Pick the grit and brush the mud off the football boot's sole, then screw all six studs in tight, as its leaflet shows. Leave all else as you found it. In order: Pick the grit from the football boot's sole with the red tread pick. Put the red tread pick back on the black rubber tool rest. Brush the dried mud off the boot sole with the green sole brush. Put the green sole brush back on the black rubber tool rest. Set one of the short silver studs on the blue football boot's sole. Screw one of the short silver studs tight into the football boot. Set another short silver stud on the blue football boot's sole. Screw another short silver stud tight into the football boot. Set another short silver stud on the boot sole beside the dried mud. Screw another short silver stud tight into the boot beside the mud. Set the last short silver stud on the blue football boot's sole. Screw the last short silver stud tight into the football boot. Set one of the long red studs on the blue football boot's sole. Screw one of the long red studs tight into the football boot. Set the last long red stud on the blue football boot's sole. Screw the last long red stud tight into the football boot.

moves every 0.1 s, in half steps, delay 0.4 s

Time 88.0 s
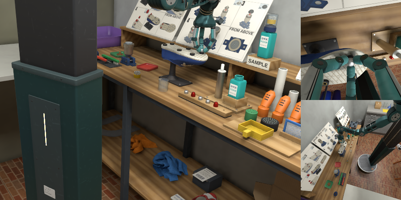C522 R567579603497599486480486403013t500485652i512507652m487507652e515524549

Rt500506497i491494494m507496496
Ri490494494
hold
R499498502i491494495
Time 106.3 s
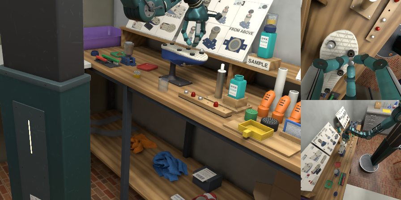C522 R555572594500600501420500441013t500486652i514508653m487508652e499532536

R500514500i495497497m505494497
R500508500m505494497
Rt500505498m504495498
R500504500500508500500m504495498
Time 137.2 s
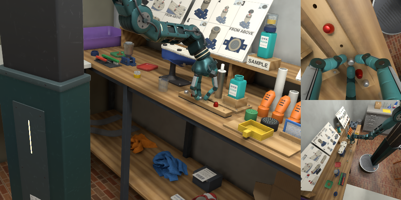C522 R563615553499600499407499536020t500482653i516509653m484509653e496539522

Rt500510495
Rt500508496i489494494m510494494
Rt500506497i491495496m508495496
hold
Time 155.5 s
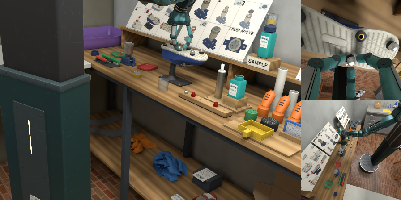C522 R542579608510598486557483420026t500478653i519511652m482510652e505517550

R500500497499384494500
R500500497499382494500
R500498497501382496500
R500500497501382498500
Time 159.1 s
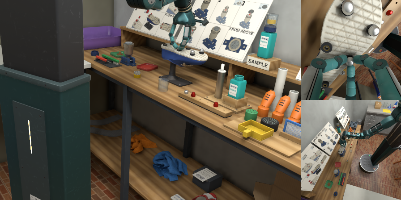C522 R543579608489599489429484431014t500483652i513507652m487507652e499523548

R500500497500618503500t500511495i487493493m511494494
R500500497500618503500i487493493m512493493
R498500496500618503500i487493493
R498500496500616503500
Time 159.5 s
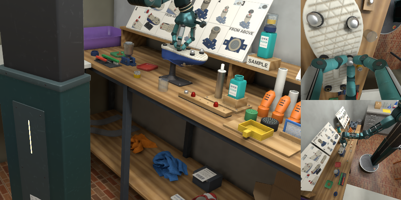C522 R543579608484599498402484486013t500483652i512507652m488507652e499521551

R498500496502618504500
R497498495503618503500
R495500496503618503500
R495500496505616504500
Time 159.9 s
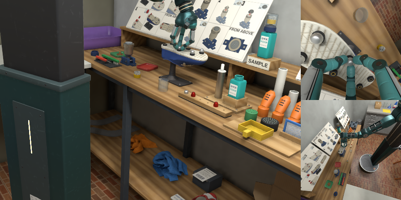C522 R543579608487598513425481564013t500484652i512507652m488507652e501514556

R495500496504616501500i486493492
R494500498503618500500i486493492
R496500499502618501500i486493492m512494493
R496500499502618504500i485493492
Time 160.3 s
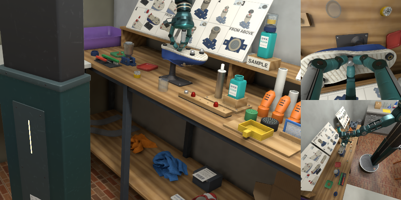C522 R543579608501598521498479598013t500484652i512507652m487507652e505506559

R497500500501618506500i485494492m512494493
R496500502501618506500i485494492
R496500502501618506500i485494492m512494494
R499500502503618505500i485494492m511494494
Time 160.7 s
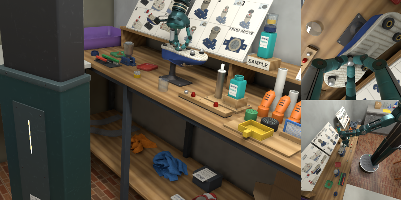C522 R543579608518597515572477566013t500484652i512507652m488507652e507505559

R499500502503618505500i484494492m511495494
R499498502505618504500i484494491m511495494
R499500502504618501500i484494491m511495494
R500500500504618501500i484494491m511495494
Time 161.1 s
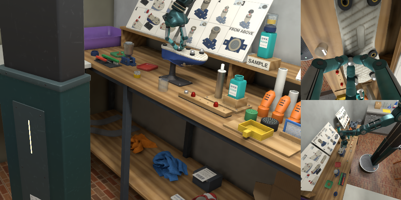C522 R543579608520598497597480490013t500484652i513507652m488507651e509506557

R500498500503618500500i484494491m511496494
R500498500504618498500i484494492m510496495
R500500500503618497500t500511495i484494492m510496495
R500500500503610497500i484494492m510496495
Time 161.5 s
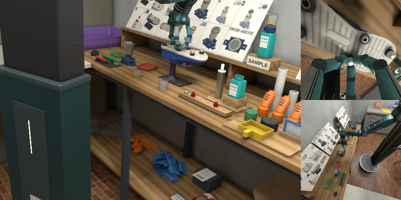C522 R543579608510598485557482420013t500484652i513507652m488507651e507515551

R500498500503570497500i484494492m510496495
R500498500503528497500i484494492m510496495
Ri484494492m510496495
Ri484494492m510496495
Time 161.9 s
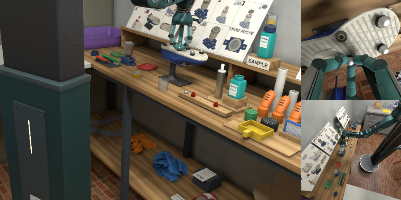C522 R543579608495598483478483404013t500484652i512507652m488507651e502521548

Rt500508496i488496494m508497496
R499498502501498498500t500503499i496499498m503499499
Rt500499500i501500500m499500500
R499500502501496498500t500499500m499501500
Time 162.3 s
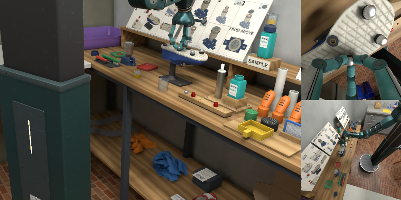C522 R543579608493599485458484411013t500484652i512507652m488507651e501523548

R500500500503488497500t500498500i501501500m498501500
R498500499514452496500t500498500i502501500m498501500
R498500496522414495500t500496499i505503499m496503500
R500500497514392498500i506503499m496503500
R502500501501384498500t500498500i504502500m496502501
R502498504493382497500
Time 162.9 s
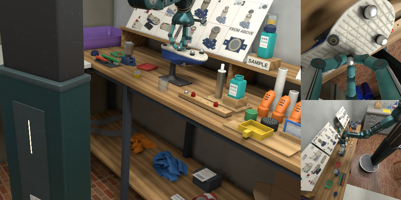C522 R542579608494599486461485409017t500481653i514508653m487508652e500523547

R499500504491384495500
R497498503491384492500
R497498500492382491500
R497498497496382489500
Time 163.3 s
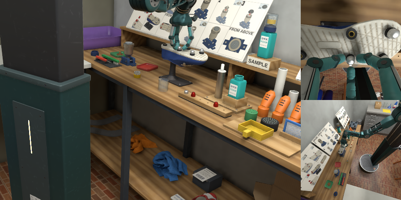C522 R542579608504600493540492409027t500477652i520511652m482510652e505520547

R498500496498392490500
R498500499499430494500
hold
hold
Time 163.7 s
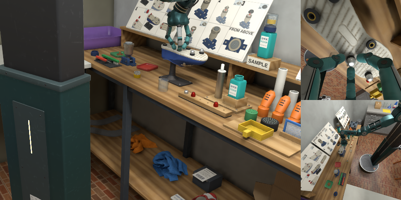C522 R542579608515599494590484460028t500477652i520511652m482511652e509510554

hold
hold
hold
R502500501
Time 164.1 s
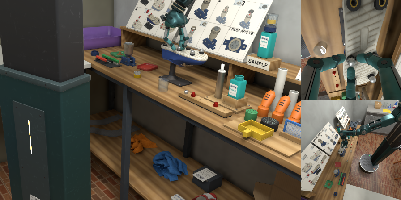C522 R542579608520598503597480510028t500478652i520511652m482511652e509507557

R503502503
hold
hold
Rt500501500
Rt500501500i498499500m501499500
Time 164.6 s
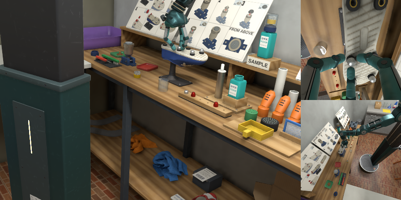C522 R542579608520598502597480509028t500478652i520511652m482511652e509506557

Ri496497500m504498500
hold
Ri495497500m505497500
Ri495497500m505497500
Ri495497500m505497500
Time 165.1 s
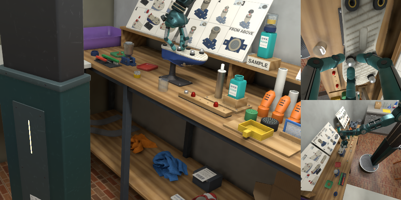C522 R542580609520598502597480509027t500477653i519511653m482510653e509505557

Ri499499499m502499499
Rt500507497i494496496m507496495
R500500500t500514494i485491491m516491490
Rt500521490i477486484m524486483
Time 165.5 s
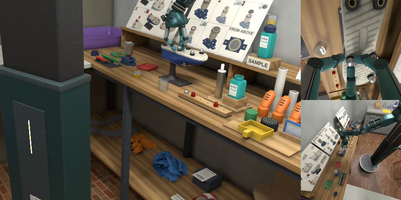C522 R542580608520598502597480509020t500477653i514508653m486508654e509505557

Rt500523488i475485481m526485481
Ri475485482
hold
R502498501500500497500
Rm525485482
Rm525485482
Ri476485483m525485482
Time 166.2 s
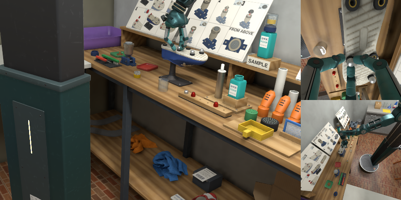C522 R542580608519598502598480509017t500478652i513507652m487507652e509505557

Ri476485483m525485482
Ri476485483m525485482
Ri476485483m525484482
Ri476485483m525484482
Ri476485483m525484482
Ri476485483m525484482
Ri476485483m525484482
Ri476485483m525484482
Ri476485483m525484482
Ri476485483m525484482
Ri476485483m525484482
Ri476485483m525484482
Ri476485483m525484482
Ri476485483m525484482
Ri476485483m525484482
Ri476485483m524484482
Ri476484483m524484482
Ri476484483m524484482
Ri476484483m524483482
Rt500523488i476484483m524483482
Ri476484483m524483482
Ri477484483m524483482
Ri477484482m524483482
Ri477484482m524483482
Ri477484483m524483482
Ri477484483m524483482
Ri477484483m524483482
Ri477484483m524483482
Ri477484483m524483482
Ri477484483m524483482
Ri477484483m524483482
Ri477484483m524483482
Ri477484483m524483482
R502498501501504498500i477484483m523482482
R502498501500538503500i477484483m523482482
R503498503501582506500i477483482m523482482
R505498507504610508500i475482482m521484484
R506498512508620509500i473481481m516487488
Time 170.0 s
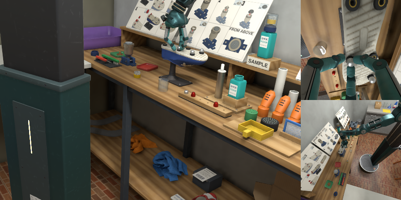C522 R542580608520598502598480510017t500478652i512507652m487507652e509504558

R511498519512622507500t500523489i469482480m517490487
R516496525514622501500m511494491
R522496530515622497500m506496495
R532492528517622495500i478487484
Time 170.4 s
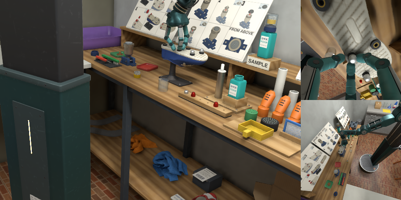C522 R542580606512599491588485455014t500477653i518511654m498501647e510508554

R539490521516624493500t500511493m502499500
R540490514516618490500m503498499
R539490508513582490500
R540492504508538491500
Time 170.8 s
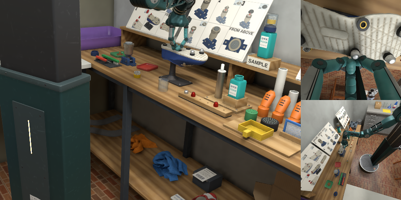C522 R538581606499600490525491404002t500488649i508505650m507496639e504522546

hold
R540492501
Rt500507496i484491488m500500502
R540492501t500501499i492495494m494504506
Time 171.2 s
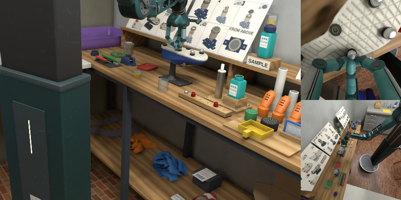C522 R538580608497600499459498409002t500488649i508505651m505497640e495531540

Rt500498500i495497496m491505508
Rt500498501i498499498m488507509
R534496502501498496500t500496502i503502500m484509510
Rt500496503i506503501m481511510
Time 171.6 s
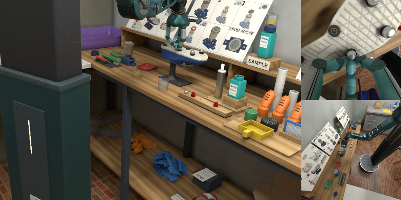C522 R538580608498600500457499410002t500488649i509505651m505497640e495531540

R532496505t500496502i507504501
R531488507i509505502
R531476507t500498500i510506502
R520466503i507504502
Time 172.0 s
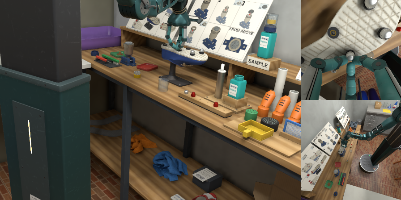C522 R539580608497600499458498409008t500483651i510506651m492504650e495531540

R500464500t500501500i501500500
R492464501t500501500i498499500
R490474500
Ri498499500
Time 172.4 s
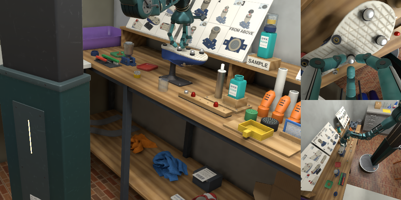C522 R543577609500600500457500410024t500480652i518511652m484509653e497530541

R503498500
hold
R506502499500502500500
R501500498
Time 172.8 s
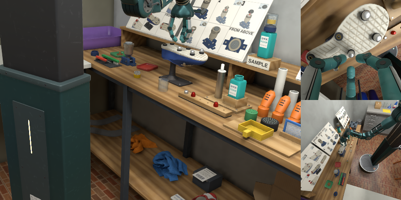C522 R542570609500600500458500409023t500480652i518510653m484509653e497529541

hold
B501500500
B511500500
B525500500
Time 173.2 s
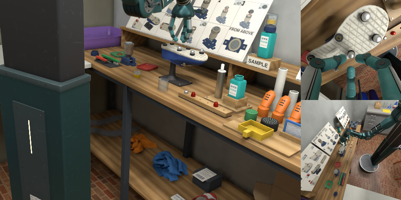C522 R543570609500600500457500410022t500480652i517510653m484509653e497529541

B536500500
B534500500
B522500499
hold
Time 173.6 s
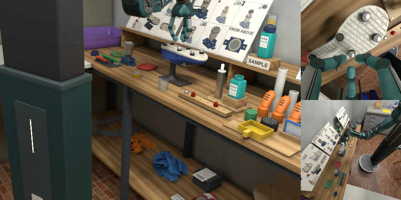C522 R544569610500600501457501410022t500480652i517510653m484509653e498529543

hold
hold
hold
hold
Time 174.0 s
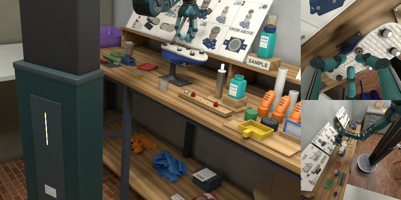C522 R552572623499600499457499410022t500480652i517510653m484509653e504529554

hold
hold
hold
hold
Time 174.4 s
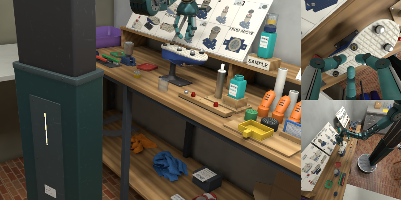C522 R549569619500600501457501410022t500480652i517510653m484509653e504529553

hold
R500494500493486492500
R500490500483470483500
R496486489467446471500
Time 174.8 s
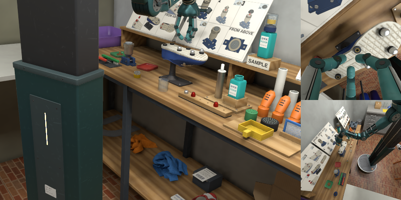C522 R550570621500600500457500410022t500480652i517510653m484509653e504529554

R493486471456426462500
R491490457450416460500
R492498450448412463500
R493502448448408466500
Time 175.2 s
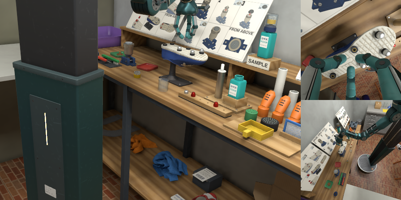C522 R550569620509599493470495405022t500480652i517510653m484509653e504529555

R494504447449406467500
R497504443450406470500
R495502439451406471500
R496502435452404474500
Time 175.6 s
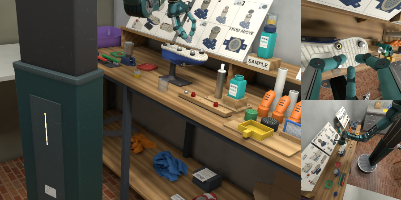C522 R549567609551583476530457415022t500480652i517510653m484509653e495533553

R497502431450404476500
R498502426451404478500
R500502423451402481500
R500502423450404483500
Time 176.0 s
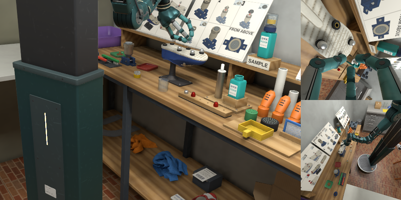C522 R549567597577563496560426469022t500480652i517510653m484509653e487542539

R500504423448408484500
R501514429446408487500
R503528436442408492500
R505544455438408497500
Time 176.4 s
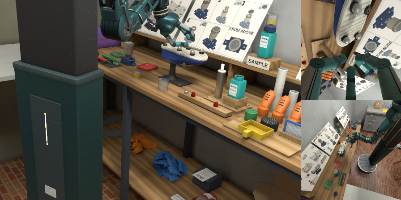C522 R549567584578557527550418529022t500480652i517510653m484510653e481547525

R507556475437408498500
R511558493438406501500
R509556502438408504500
R507552508438408507500
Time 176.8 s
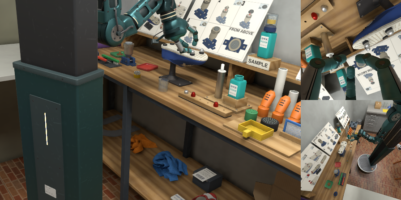C522 R548571570555568549507438578022t500480652i517510653m484510653e475549514

R505550509438408507500
R505546509438408510500
R505546507440414511500
R503558505458440507500
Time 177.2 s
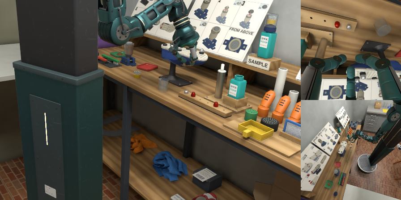C522 R549584568522589540450475583022t500480652i517510653m484510653e480548517

R500574503479472504500
R498566499
R498546499
R498524499
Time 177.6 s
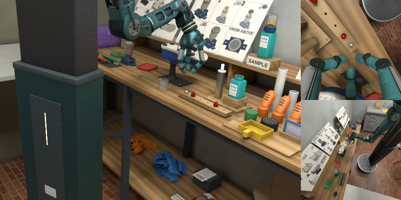C522 R550596569499600502408498540022t500480652i517510653m484510653e488545528

R500508500501500498500
hold
hold
R500508500
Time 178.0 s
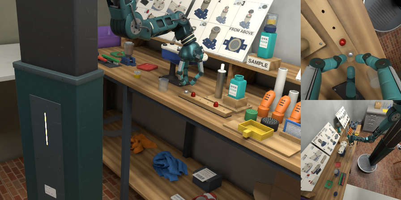C522 R550606569498600499407499537022t500480652i517510653m484510653e489545528

R500518500
R500528500
R502532501
R500530503
R499522502
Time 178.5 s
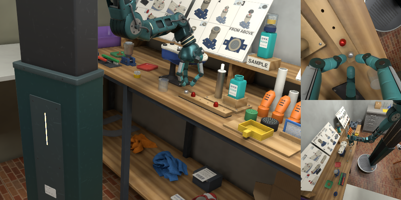C522 R550607569499600499407499536022t500480652i517510653m484510653e488545528

R500514500
R500508500
hold
hold
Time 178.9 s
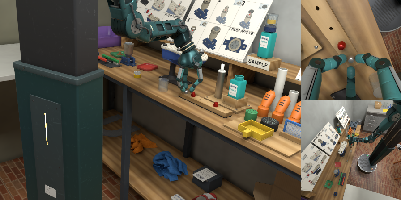C522 R550613569499600499407499536022t500480652i517510653m484510653e489545529

Rt500503500i497498500m503498500
Rt500505500i495497500m505497500
Rt500505500
Rt500501500i498499499m502499499
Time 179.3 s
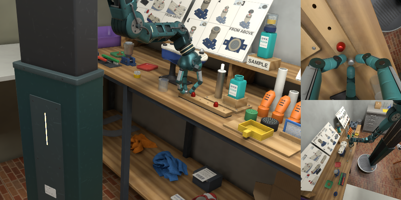C522 R550615569499600500407499536022t500480652i517510653m484509653e489545529

Rt500504497i494496496m506497496
Rt500508495i489493493m511494493
Rt500511495i486492492m513492493
Rt500510496
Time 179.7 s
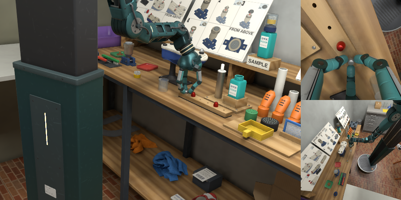C522 R550615569499600500407499536015t500484653i514508653m486508653e489545529

Ri488493493m512493494
hold
hold
R500498500t500508496i490494494m510494494
